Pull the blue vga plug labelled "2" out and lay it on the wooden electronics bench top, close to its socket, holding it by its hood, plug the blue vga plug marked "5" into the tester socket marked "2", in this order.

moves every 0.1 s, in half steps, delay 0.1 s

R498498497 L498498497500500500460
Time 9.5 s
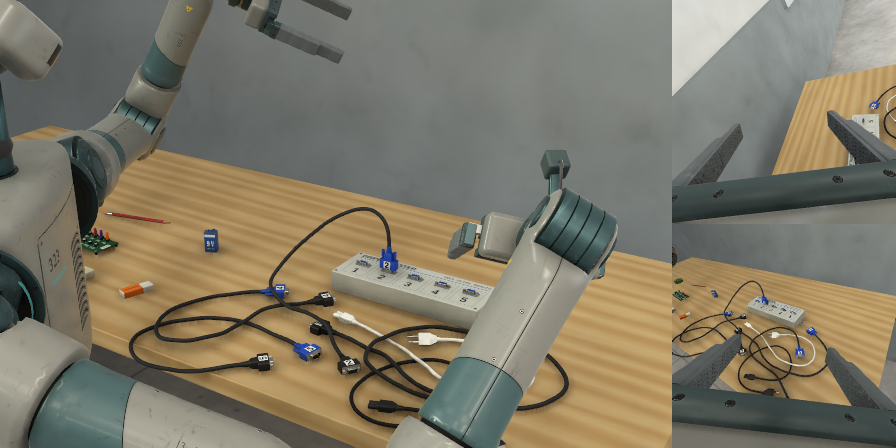C522 R554621513494552585597523493128e506642418 L504578661590543507489537408128e402621668

L498514494500500500460
L498542491500500500460
L501576484500500500468
L505608474
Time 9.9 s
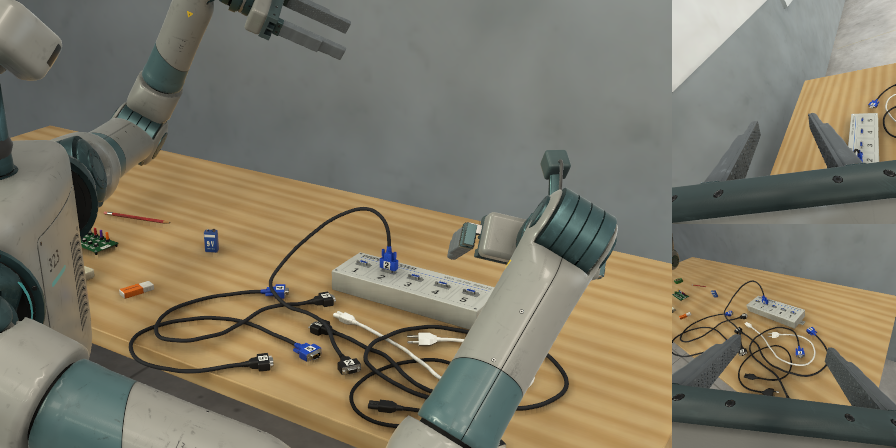C522 R554621513494552585597523493128e506642418 L504581660590543507489537408060e403624667

L510626463
L513636453
L513628450507502502500
L513614453516504505500
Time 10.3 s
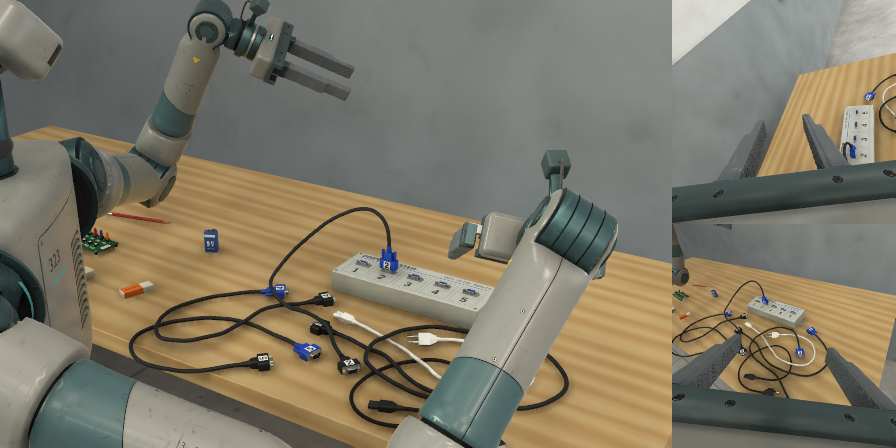C522 R554621513494552585597523493128e506642418 L506602655590543507489537408056e406644662

L512596456529508508500
L511580462540510513500
L508570464544512515500
L508564467548514517500
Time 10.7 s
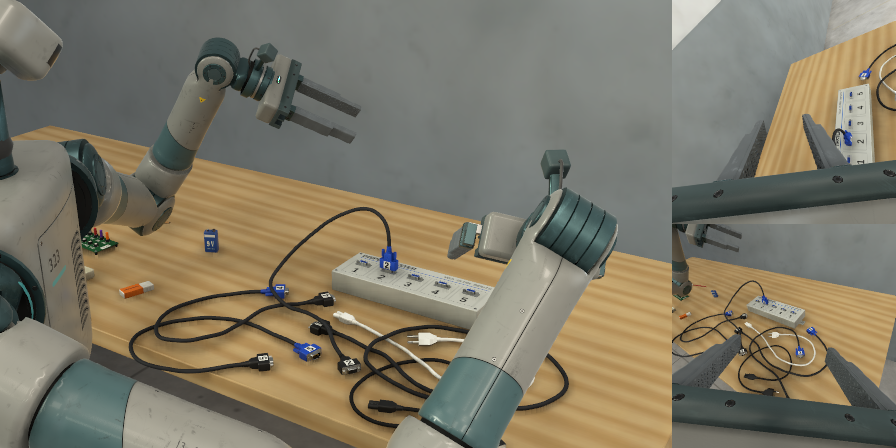C522 R554621513494552585597523493128e506642418 L508617648588546511484551415056e404656657

L508560467548516517500
L509558468546516518500
L510558467546516518500
L510558467544516519500
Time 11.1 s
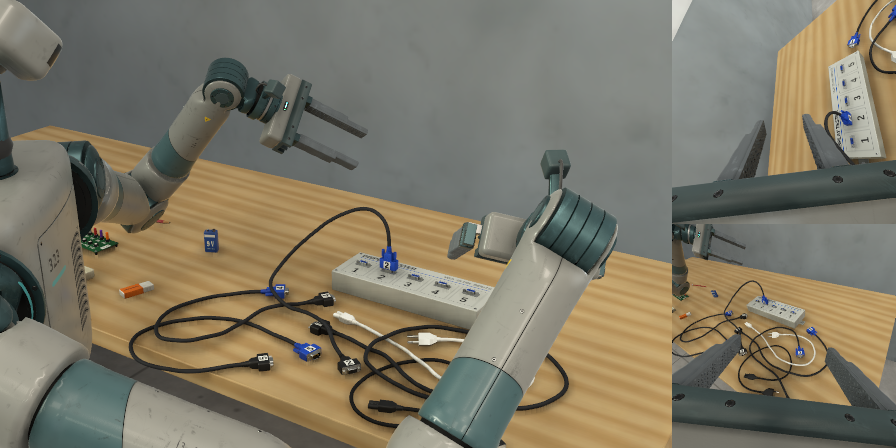C522 R554621513494552585597523493128e506642418 L510628643585551516472568433056e401655658

L510556467547516520500
L509556468546516521500
L507554470546518521500
L507552470543518521500
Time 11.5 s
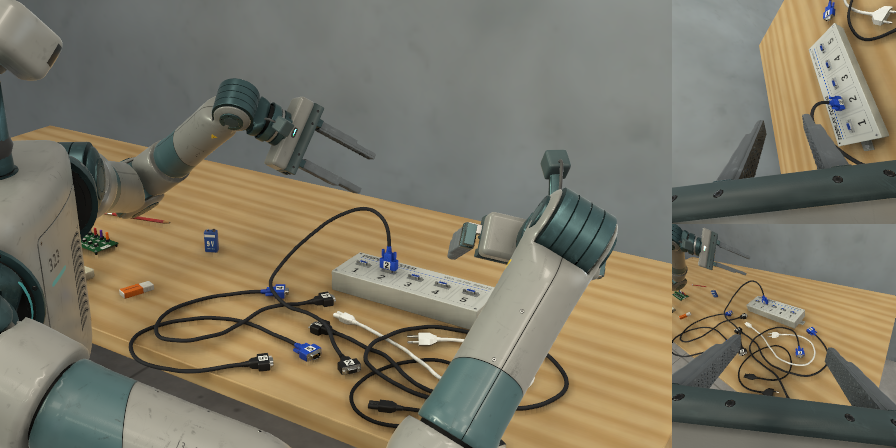C522 R554621513494552585597523493128e506642418 L512638638580555523457580458056e399647661

L507550470543518521500
L507550470542518523500
L507548472542520523500
L505548476542520523500
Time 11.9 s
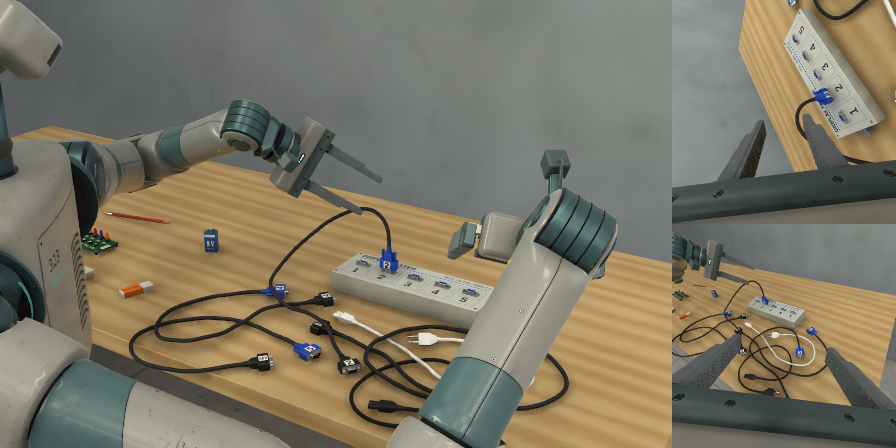C522 R554621513494552585597523493128e506642418 L514646634576558529446581479056e401638664

L504546479541520525500
L504544479541520525500
L504542479540520527500
L504540479540520527500
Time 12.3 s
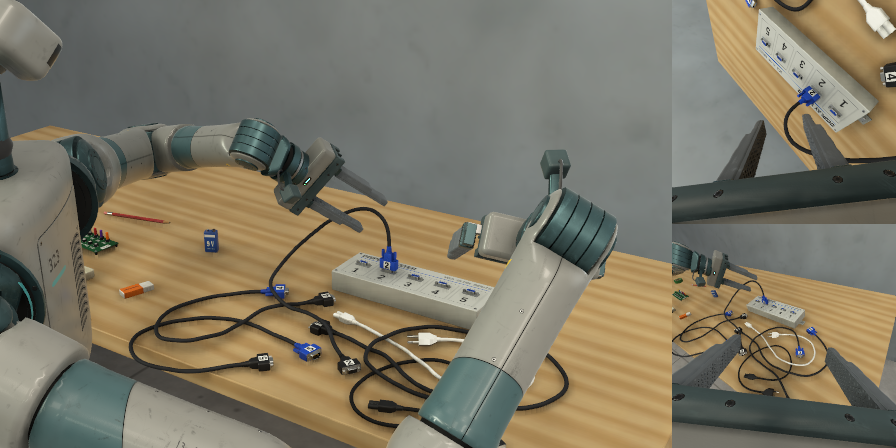C522 R554621513494552585597523493128e507642418 L515654630571561535433574507056e410634665

L504538482540520527500
L502536483540520527500
L502534486540520527500
L502532489539520529500
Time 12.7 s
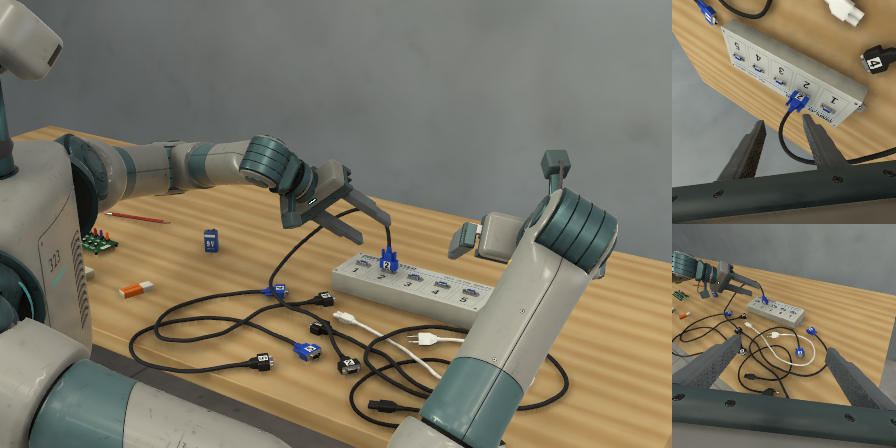C522 R554621513494552585597523493128e507642418 L516660628566563541425560528056e417640662

L501532492537520530500
L499528496537520530500
L498526497537520530500
L496524501536520531500
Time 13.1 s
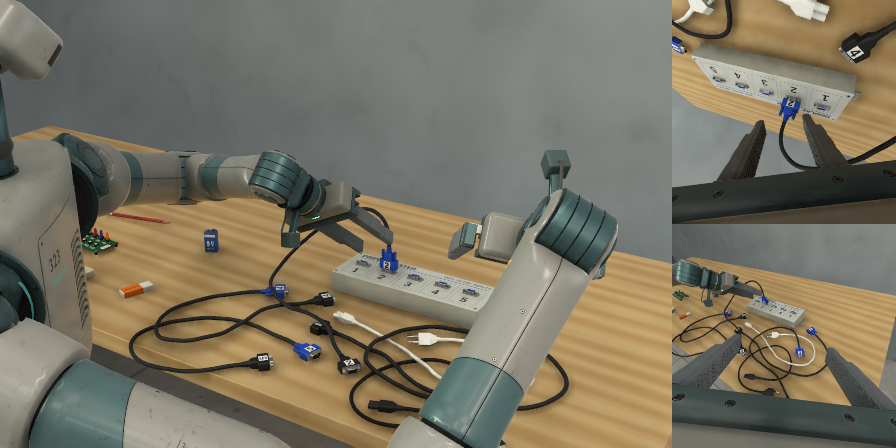C522 R554621513494552585597523493128e506642418 L516666627560564548421537549056e425644659

L495522504536520531500e532490493
L494520509535520534500e529482498
L493514510533520530500
L493510510528516527500
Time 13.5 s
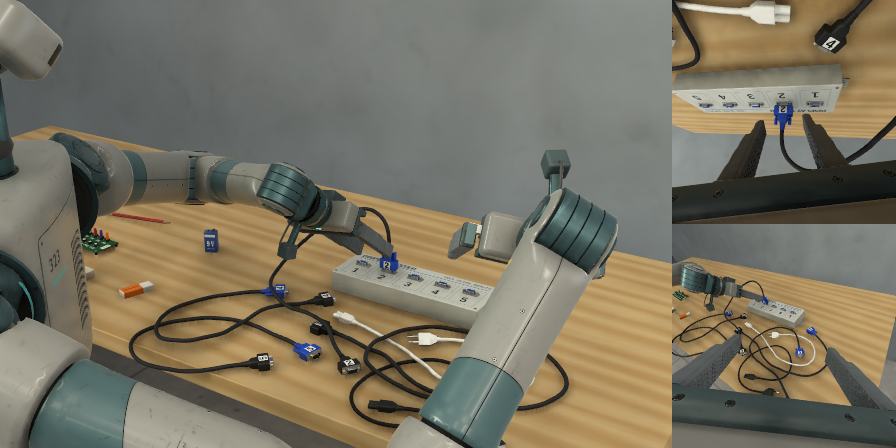C522 R554621513494552585597523493128e506642418 L516669628555564553423515562056e428643659

L493506508520512520500e514484502
Le512492499
hold
hold
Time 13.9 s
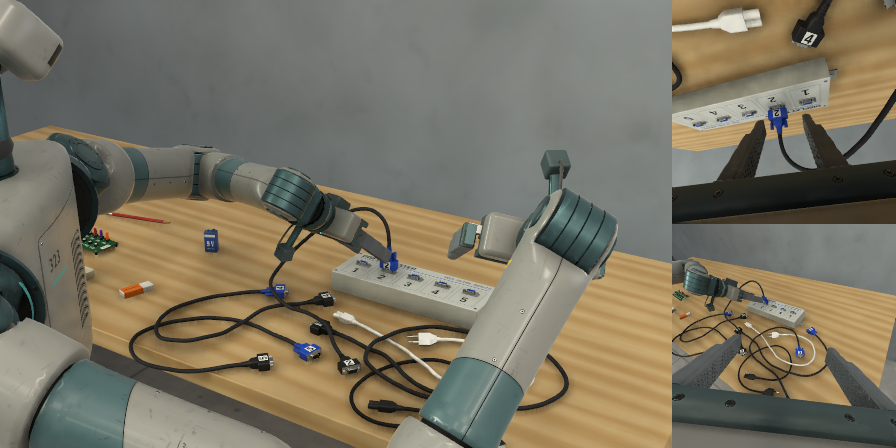C522 R554621513494552585597523493128e506642418 L515671630552564557426500567056e431641659

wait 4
L496496495
hold
hold
hold
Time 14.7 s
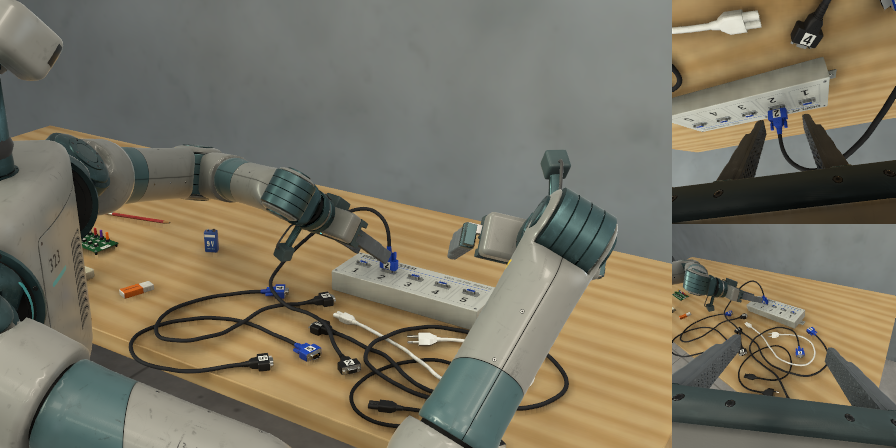C522 R554621513494552585597523493128e506642418 L515671629552564557426500567056e431641659

L499498498500498500494
L502498496500492500500e522500493
L506502495500482500500e545502484
L522512499500476500500e562504473
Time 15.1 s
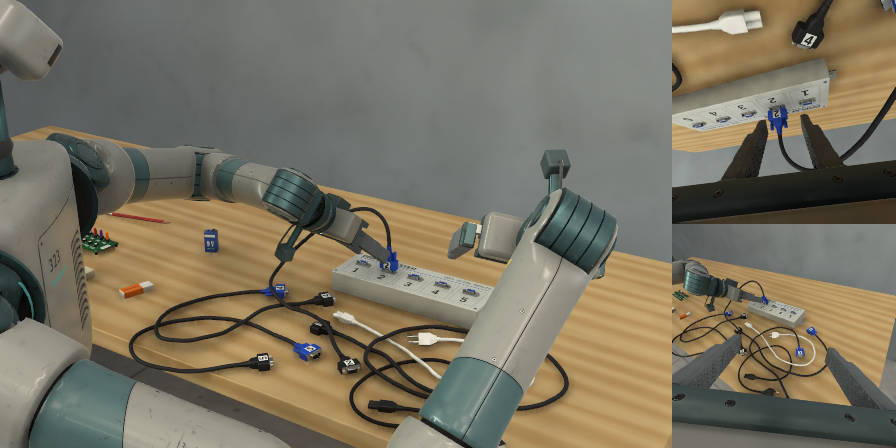C522 R554621513494552585597523493128e506642418 L515671629550564558424500565050e433641658

L534526505500474500500e564498475
L538534517502480499500e545490484
L531536524e522480496
L523530528e505474506
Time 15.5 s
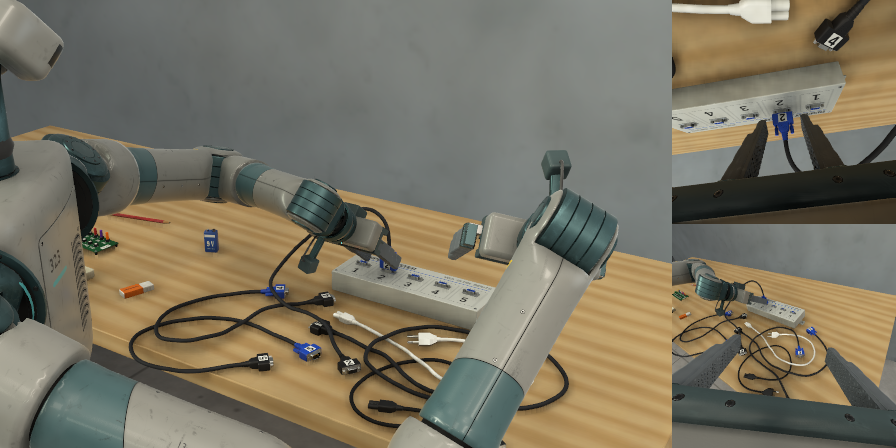C522 R555621513494552585597523493128e506642418 L520675630542564564417500556050e440640655

L515524524e498480507
Le500488503
L505506506
hold
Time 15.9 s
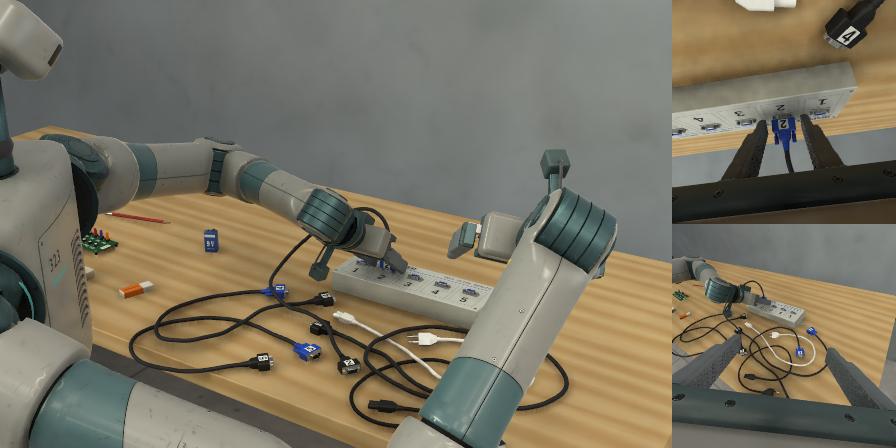C522 R554621513494552585597523493128e506642418 L523679634542564564416500555050e441637656

L499498498
hold
hold
L498498497500500500460
L499498498500500500460
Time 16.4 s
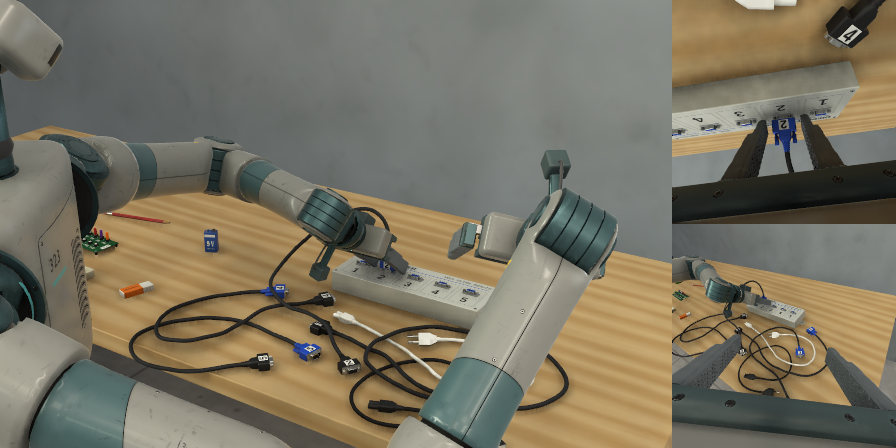C522 R554621513494552585597523493128e506642418 L523679634542564564416500555050e440637656

L499498498500500500460
L499498498500500500490
L499494498500500500490
L500490500500500500490e507490500
L502484499500498497500e508484501
L503476500e510482500
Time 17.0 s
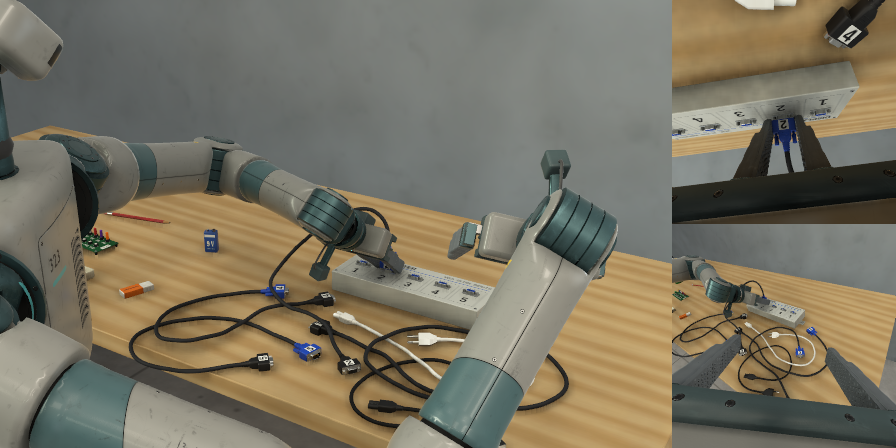C522 R554621513494552585597523493128e506642418 L523679634542564564416500555033e440636656

L503470500e508482501
L503464500e507482502
L502456499
L499456498502502499500
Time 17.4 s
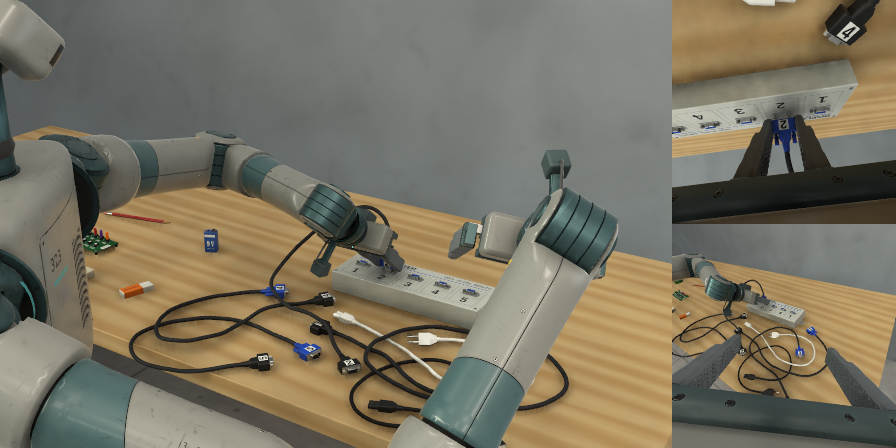C522 R554621513494552585597523493128e506642418 L524676635542564564416501554033e441633657

L496468498e505478504
L494476499
hold
hold
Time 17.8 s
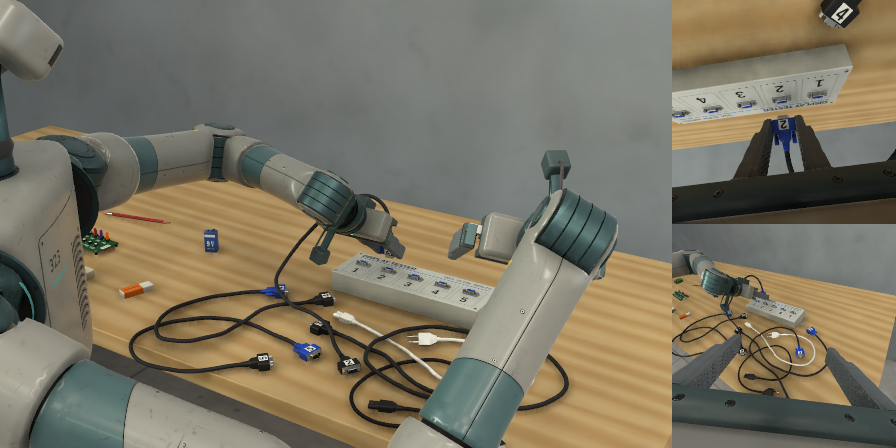C522 R554621513494552585597523493128e506642418 L524672634542564564416500555033e442630657

hold
hold
L499496498492496499500
L499494498482492496500
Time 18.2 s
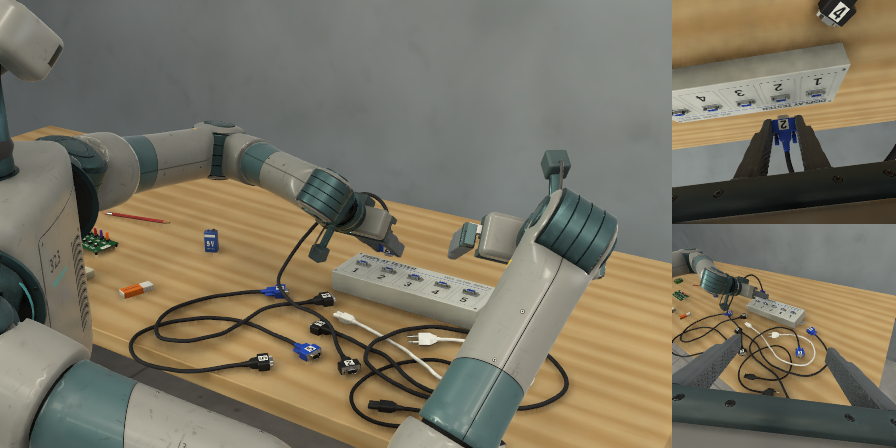C522 R554621513494552585597523493128e507642418 L523671634542565564416501554033e442629658

L501492502471488494500
L504492505464486492500
L506492508458482491500
L507494512457480492500
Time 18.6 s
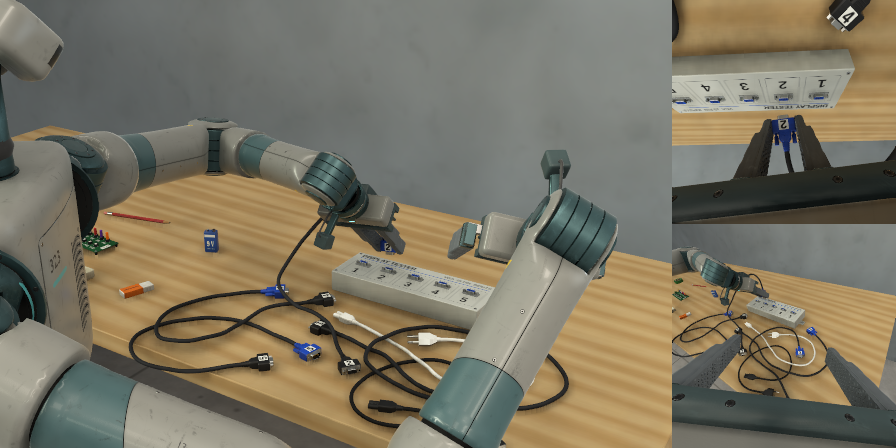C522 R554621513494552585597523493128e507642418 L524671635540572556413511548033e439628659

L509494516455480493500
L512496519454480495500
L513498520455478496500
L514500525455476496500
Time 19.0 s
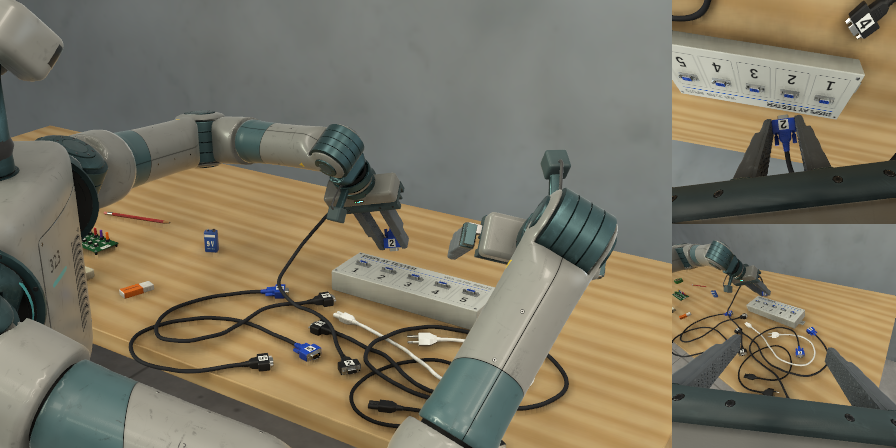C522 R554621513494552585597523493128e507642418 L526670638537583541409524533033e434625661

L516500525456476498500
L518502527456476498500
L516504528457476499500
L516506528458474501500
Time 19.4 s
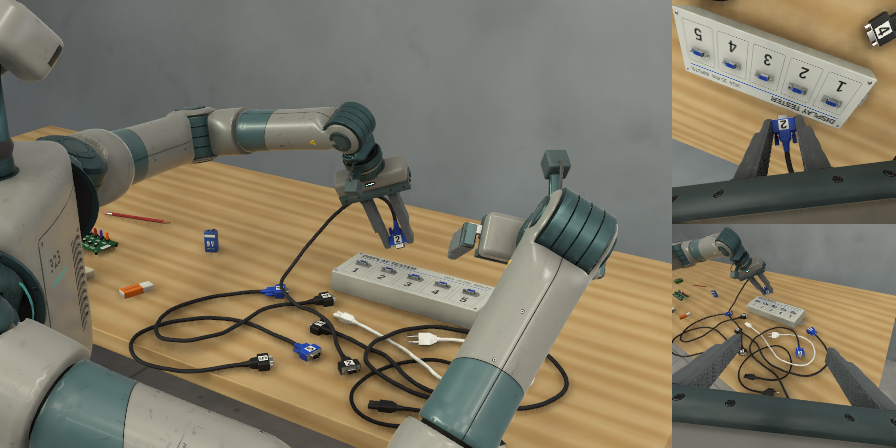C522 R554621513494552585597523493128e507642418 L529671643533592522406531511033e430623663

L516508528460474503500
L518510527458474504500
L518514527459474505500
L516516525460474507500
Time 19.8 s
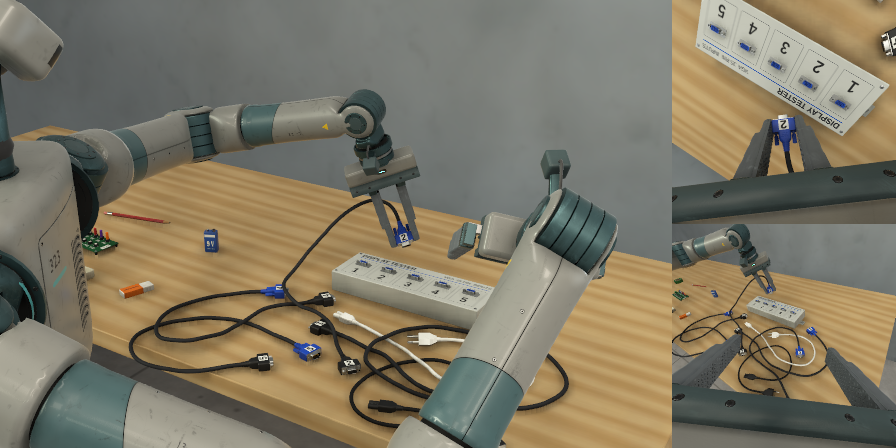C522 R554621513494552585597523493128e506642418 L531673647529595506405530493033e430623663

L514520525462474509500
L512524523460472510500
L512526519460472510500
L509530516461472511500
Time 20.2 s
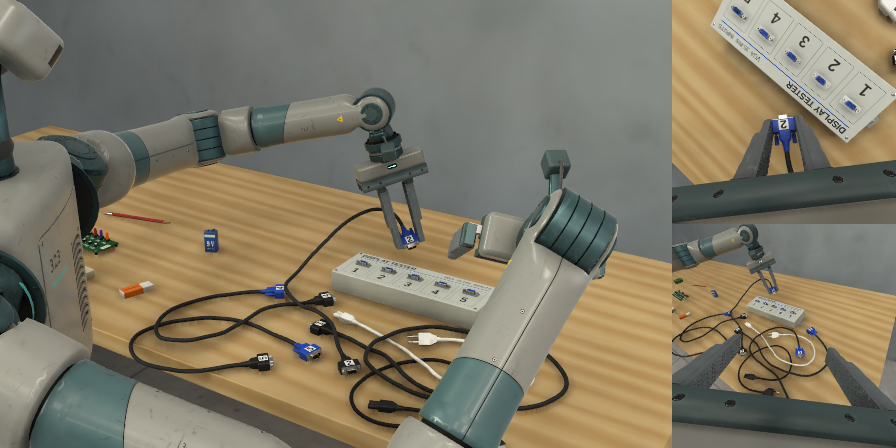C522 R554621513494552585597523493128e506642418 L534677651525596489406521473033e432625662

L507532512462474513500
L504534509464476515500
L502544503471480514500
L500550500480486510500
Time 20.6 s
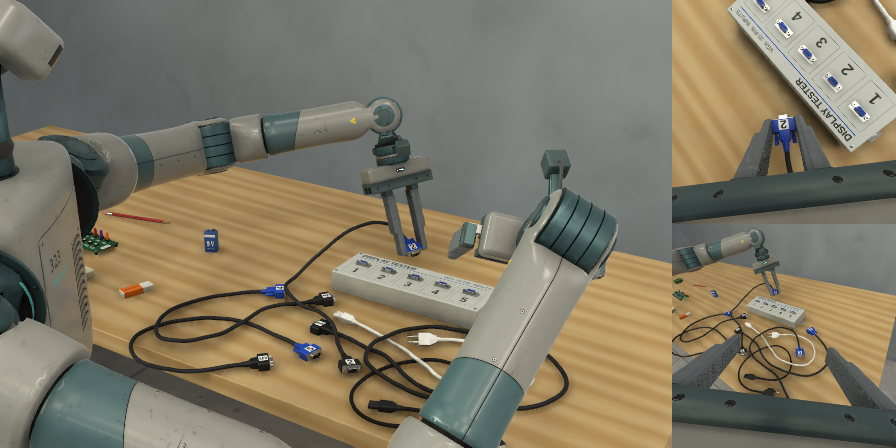C522 R554621513494552585597523493128e506642418 L535683654520594471410506457033e437628660

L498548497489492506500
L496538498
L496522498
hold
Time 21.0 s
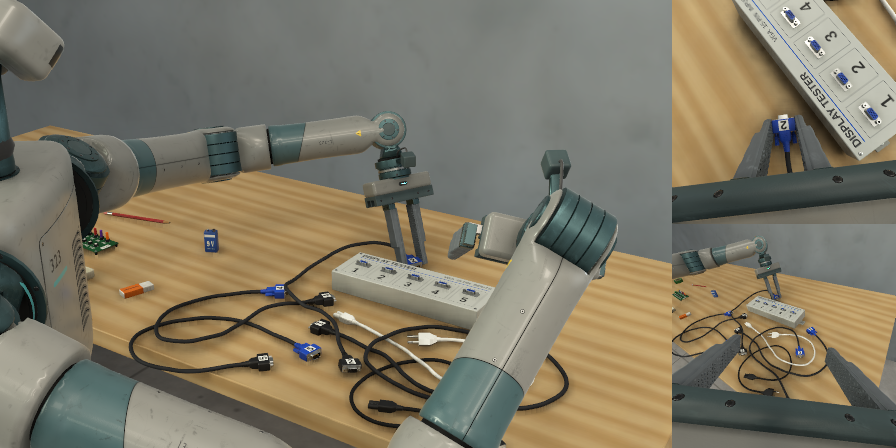C522 R554621513494552585597523493128e506642418 L535690654519592466412500452033e439632658

L499502498
hold
hold
hold
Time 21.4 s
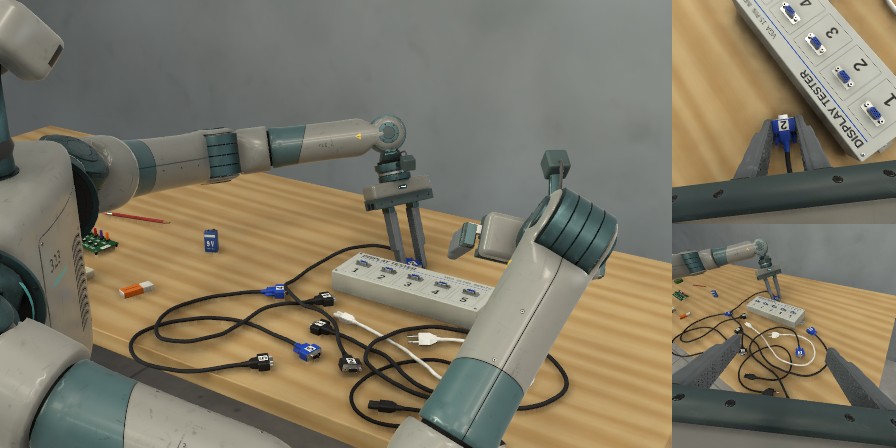C522 R554621513494552585597523493128e506642418 L535691654518592466412500452033e439632658

L499498498500500500517
hold
hold
hold
hold
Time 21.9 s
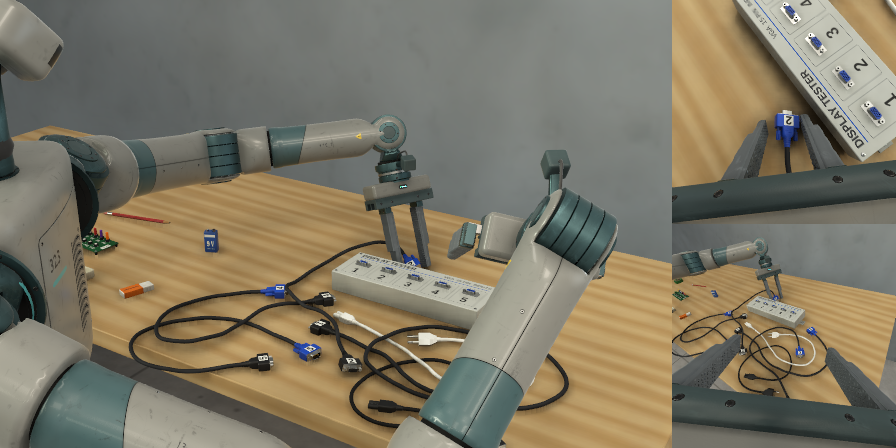C522 R554621513494552585597523493128e506642418 L535691654518592466412500452050e439632658

hold
R499494498 L498494497
R499484498e500486503 L498484497e506486498
R498470497e500470503 L498468497e508470497
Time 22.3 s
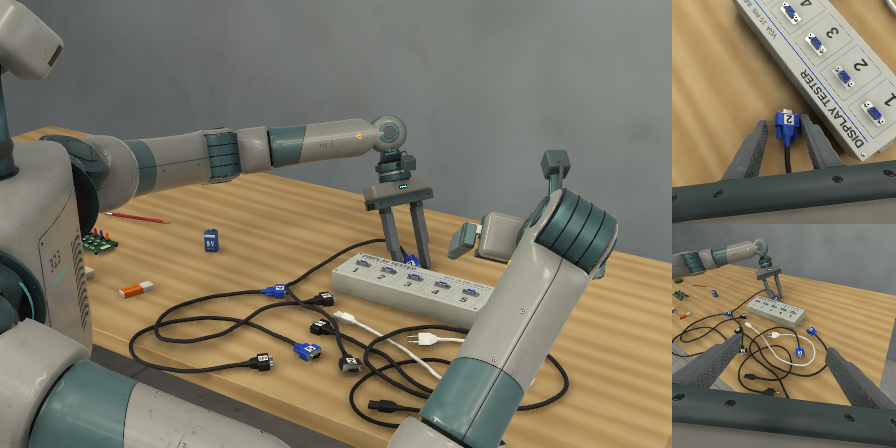C522 R554621513494552585597523493128e507641418 L535691654518592466412500452050e439632658

R496452498e500454503 L497450500e508452497
R495436496e502440503 L496434498e508444497
R496428498e504432505 L497426500e508440497
R499430498e504434505 L499428498e508440497
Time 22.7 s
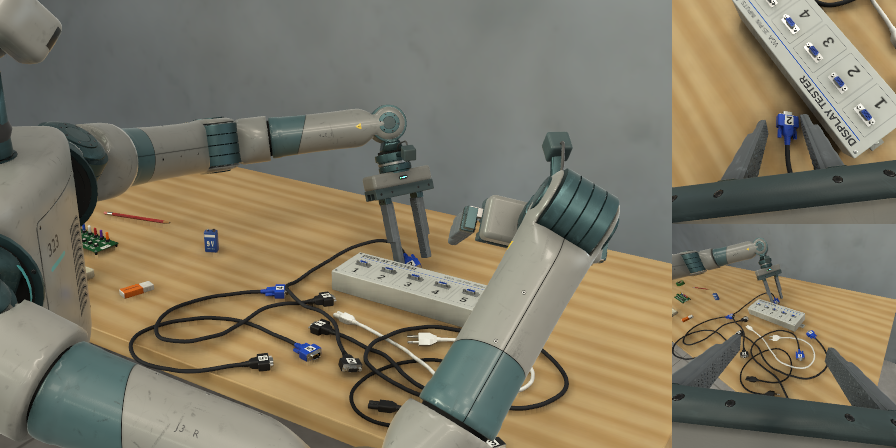C522 R554615513494552585597523493128e507636418 L535685654518592466412500452050e439626658

R499436498e502438503 L499436498e509442496
R499438498e502440503 L498438497e509444496
R498440497e501442504 L498440497e508446497
R498440497e501442504 L498438497e508446497
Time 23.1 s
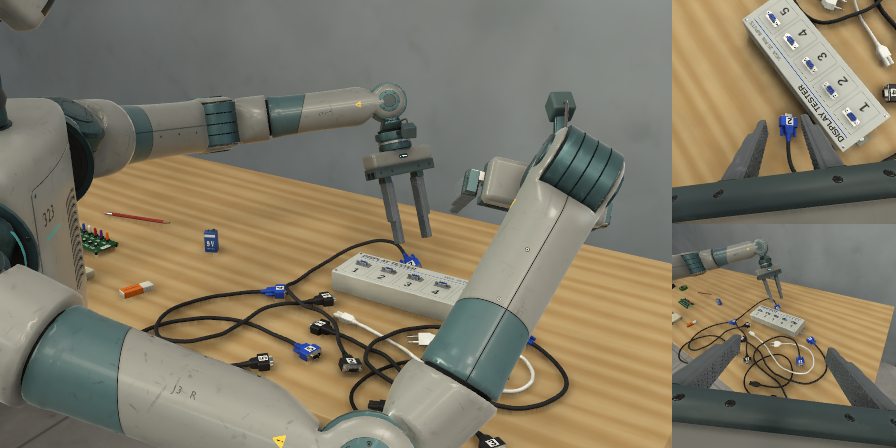C522 R555603513494552585597523493128e507623418 L535673654518592466412500452050e439614658

R498442497e500444503 L498442497e508446497
R496444498e500444503 L499442498e509446496
R498444497e500444503 L499444498e509446496
R498452497e498450501 L499450498e509448496
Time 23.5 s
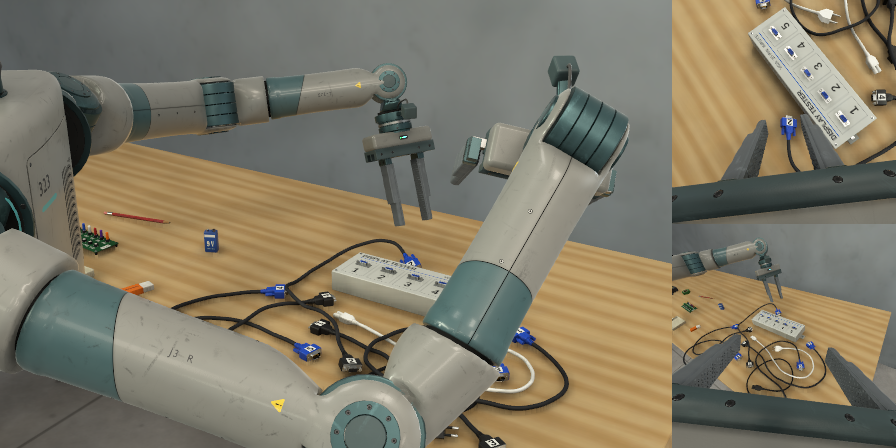C522 R554595513494552585597523493128e507616418 L535665654518592466412500452050e439607658

R498464497e498462501 L498462497e508460494
hold
hold
hold
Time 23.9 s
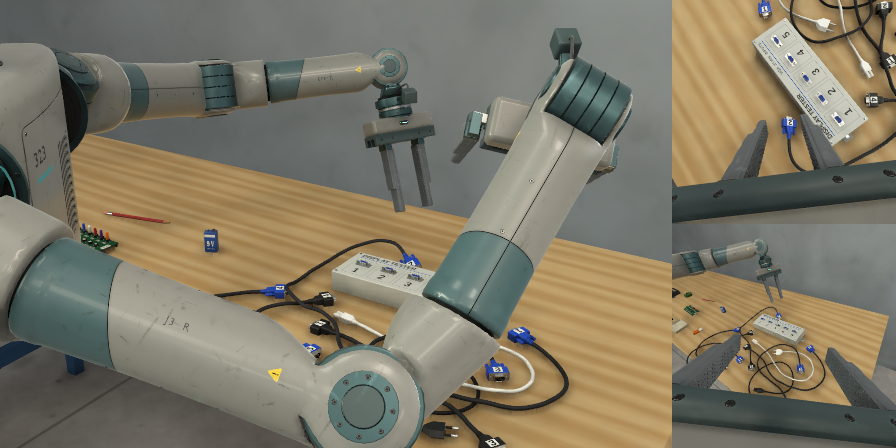C522 R554589513494552585597523493128e506610418 L535659654518592466412500452050e439600658

hold
L485496476494496495500
L470498453489490488500
L447502419482488483500
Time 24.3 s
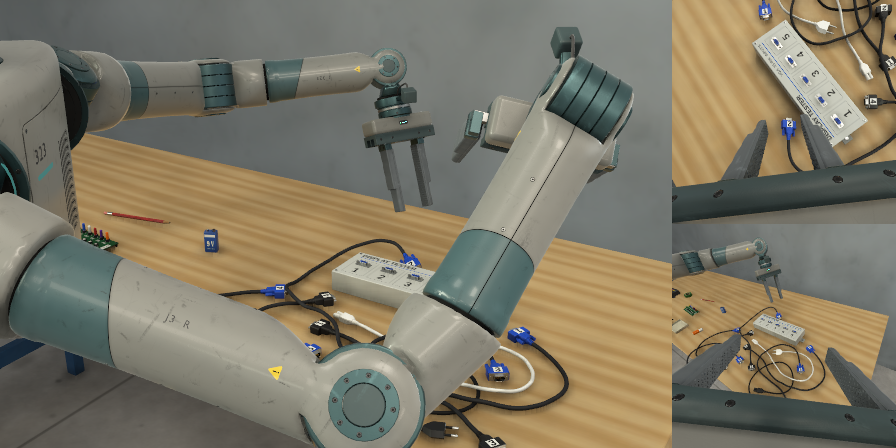C522 R555589513494552585597523493128e506610418 L535659652520591465413500451050e439600658

L432506396480486480500
R496496498 L422506379477486480500
L420510370476486481500
L419510368477488482500
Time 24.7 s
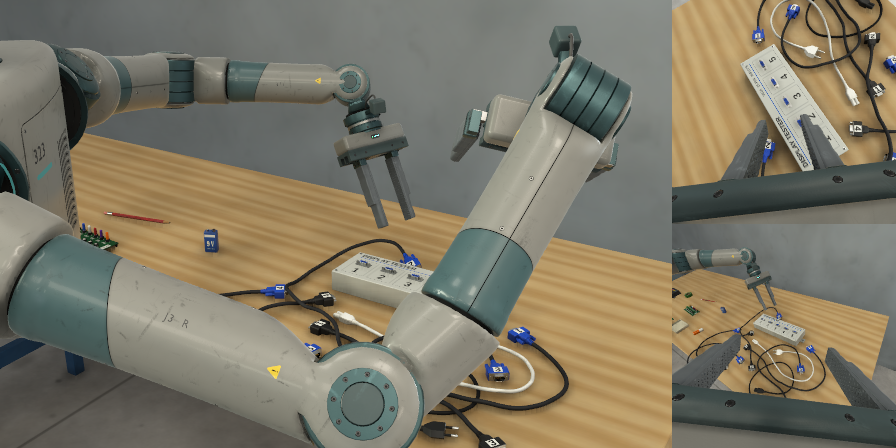C522 R554588513494552585597523493128e506609418 L525661637532585458417504444050e420597664

L421514367478490484500
L419514368478490484500
L419516368476492485500
L418518369476492485500
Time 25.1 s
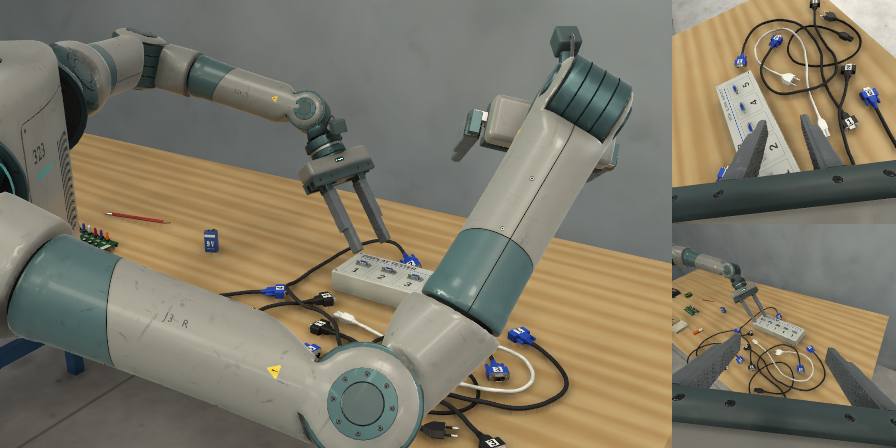C522 R554588513494552585597523493128e506609418 L511664614544575451422505438050e403586668

L422522371478492487500
L427522382480492487500
L435520393480492487500
L443518407483492488500
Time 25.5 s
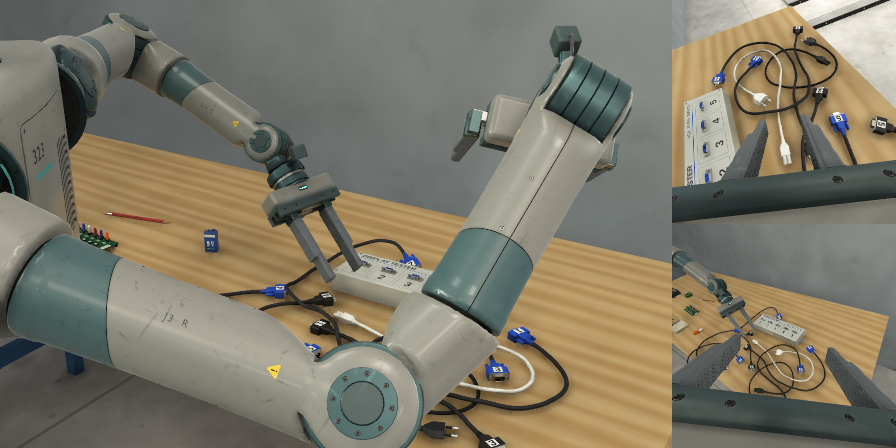C522 R554588513494552585597523493128e506609418 L500668595552566446425504434050e400582668

L456514428486494491500
L468508444487496492500
L477506460491498494500
L481508464491498494500
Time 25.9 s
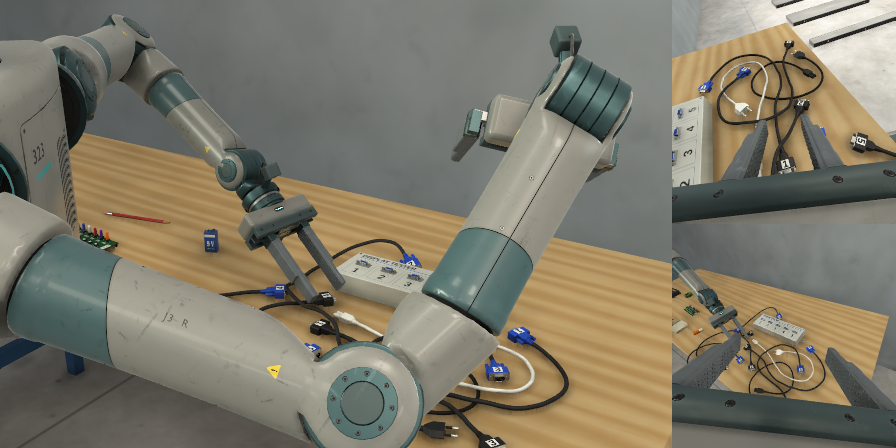C522 R554588513494552585597523493128e506609418 L495670587556560443427503431050e399584668

L482508466494498495500
L479508466494498495500
L479506466494498495500
L478506467494496495500e482542493
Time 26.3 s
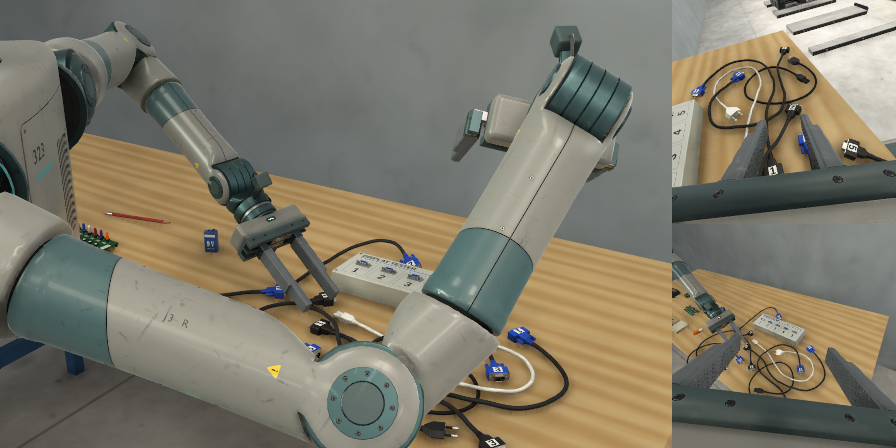C522 R554588513494552585597523493128e506609418 L492672581558556441428502431050e398588668

L476510465491496494500
L474520462487494492500
L474526465486494491500
L479522476488496491500
